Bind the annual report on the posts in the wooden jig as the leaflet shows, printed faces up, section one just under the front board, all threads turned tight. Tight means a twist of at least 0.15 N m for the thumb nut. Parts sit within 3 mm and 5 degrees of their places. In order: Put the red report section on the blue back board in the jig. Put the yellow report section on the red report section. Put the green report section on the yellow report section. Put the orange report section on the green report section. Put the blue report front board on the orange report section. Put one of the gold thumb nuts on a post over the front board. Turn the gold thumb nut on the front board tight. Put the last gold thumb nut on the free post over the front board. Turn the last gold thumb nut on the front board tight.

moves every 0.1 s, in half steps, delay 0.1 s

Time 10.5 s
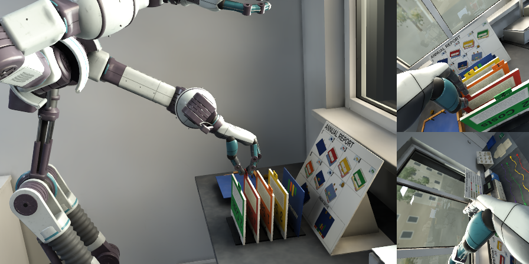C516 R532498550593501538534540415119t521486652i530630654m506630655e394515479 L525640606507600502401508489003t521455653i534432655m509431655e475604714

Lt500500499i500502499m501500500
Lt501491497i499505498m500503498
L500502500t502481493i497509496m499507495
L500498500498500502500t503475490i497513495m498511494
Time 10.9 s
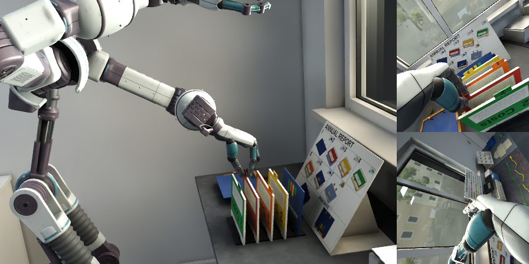C516 R532498550593501538534540415119t521486652i530630654m506630655e394515479 L525641606508600502401508489000t522454653i534435655m509434654e474605715

L502490500498500506500
L506472500499500512500m499510495
L508452500499500516500
L510430501497500518500e521464489
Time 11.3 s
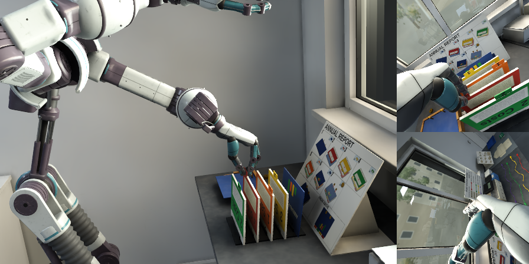C516 R532498550593501538534540415119t521486652i530630654m506630655e394515479 L525639606503600501401503489000t522452652i535436655m508435653e475604714

L512412501497500518500e536436494
L514396501499500512500e550394505
L512390499e555366513
L510386497500500502500e551350513
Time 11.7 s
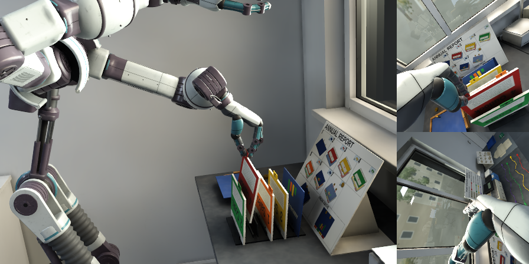C516 R532498550593501538534540415119t521486652i530630654m506630655e394515479 L527621606492600500401492489000t522452652i535435655m508435653e482590713

L508386494500502502500e542344508
L505384488502506504500e532336498
L501386482506512504500i496513494m500509496e521346487
L489394481514520503500e511354479
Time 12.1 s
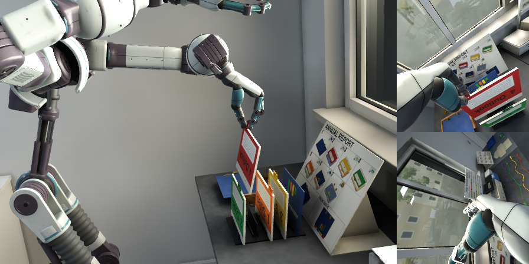C516 R532498551593501538534540415119t521486652i530630654m506630655e394515479 L529597605490600501401491491000t522452652i535435655m508435653e491557714

L477408485520528505500e503382476
L467420492524538507500e495400480
L458444500529542508500e491404484
L454466509531544508500e491424486
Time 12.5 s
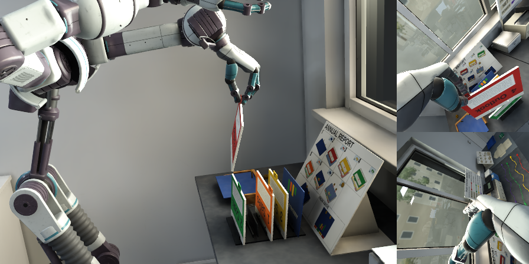C516 R532498550593501538534540415119t521486652i530630654m506630655e394515479 L525577602489598518401487510000t522452652i535435655m510435653e492530710

L453484513531544508500e493454490
L455496515531546508500e494468494
L455508517531546508500
L453518519533544508500
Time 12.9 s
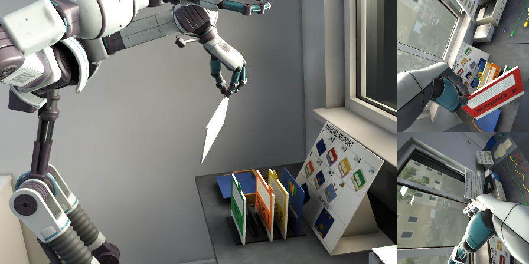C516 R532498550593501538534540415119t521486652i530630654m506630655e394515479 L515572606495590543411477538000t522452652i535435655m510435654e490518707

L451524521533544508500
L453528521533546508500
L453534523533546508500
L453540525533546510500
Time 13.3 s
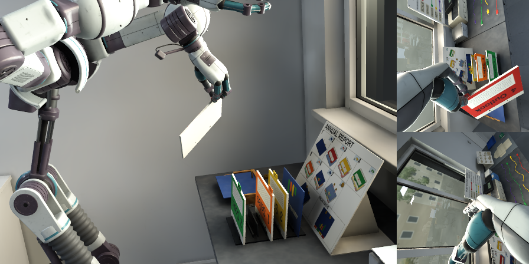C516 R532498550593501538534540415119t521486652i530630654m506630655e394515479 L505576611510577563429461559000t522452652i535435655m510435654e490515706

L455544525533546510500e499496488
L457548524535546508500
L459550526535546508500
L461556526533546510500
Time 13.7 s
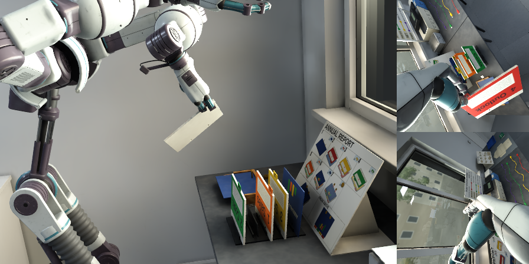C516 R532498551593501538534540415119t521486652i530630654m506630655e394515479 L496585617531560574455441567000t522452652i535435655m510435654e490515703

L462560528533546510500
L464566530535546508500
L466568530535546508500e505526482
L470572530533546508500e510558493
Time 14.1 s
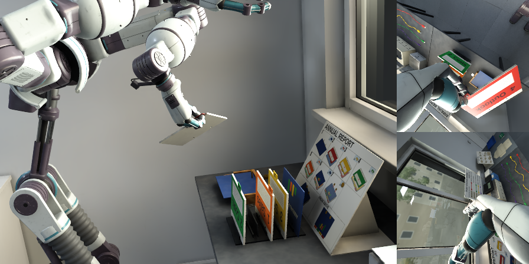C516 R532498550593501538534540415119t521486652i530630654m506630655e394515479 L489598623555544571482423561000t522452652i535435655m510435654e491517700

L474574530533546508500e512580499
L478578529535546508500e510582499
L482580529535546508500e506574500
L485584527535546508500e504568502
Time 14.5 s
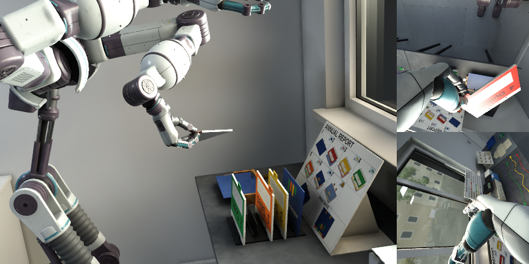C516 R532498550593501538534541415119t521486652i530630654m506630655e394515479 L484614629576531557505409542000t522452652i535435655m510435654e493532699

L487590527535546508500e502572504
L495592526533546508500e499578512
L501594524532544506500e498560506
L505592522528540506500e494556508
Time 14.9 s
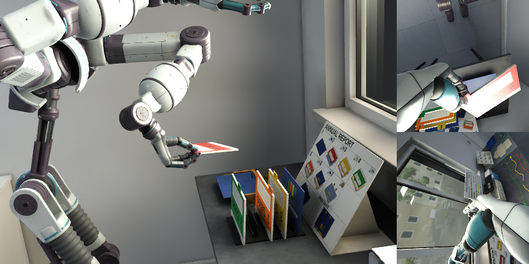C516 R532498550593501538534540415119t521486652i530630654m506630655e394515479 L483633634591524534521403513000t522452652i535435655m510435654e493548701

L511582517524534507500e493554514
L511568513516522505500e495544512
L510550507508514502500e495540514
L508530502504506502500e493538518
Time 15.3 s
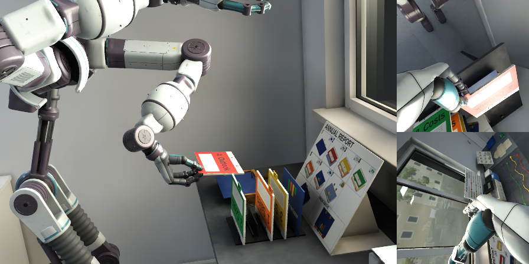C516 R532498551593501538534540415119t521486652i530630654m506630655e394515479 L485651637596523515525404490000t523452652i535435655m510435654e492559703

L502518502t501476491i496514494m498508496e493534516
Le494516508
L500502500
hold
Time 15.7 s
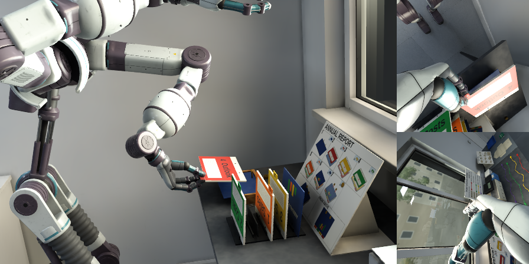C516 R532498550593501538534540415119t521486652i530630654m506630655e394515479 L486655637596524513526404488000t522452653i535435655m508435653e491565706

L500500500502500498500
hold
hold
hold
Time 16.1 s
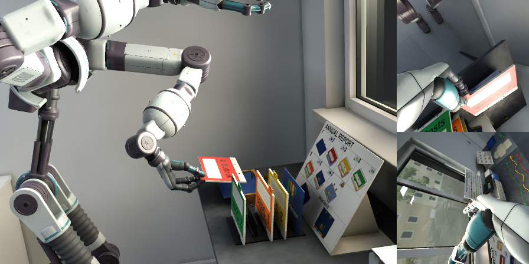C516 R532498550593501538534540415119t521486652i530630654m506630655e394515479 L486655637596523513525404488000t522452653i535435655m508435653e491565706

L508500502498500498500e499510512
L518502503496502496500e495518526
L532506504494502492500e490528541
L544506506493502490500e487532549
